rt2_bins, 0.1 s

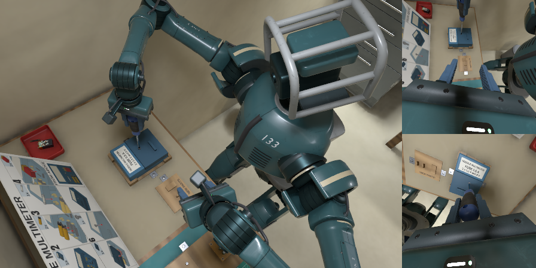R 410 -187 209, -1 1 -100, 77 -63 -1, 33. L 346 92 296, 1 -71 -71, -100 -1 0, 52. Base. Camera 496 311 970, -29 -44 -85, -91 41 10

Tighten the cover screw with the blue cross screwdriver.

0 128 128 128 128 128 128 255 128 128 128 128 128 128 134 128 128 128
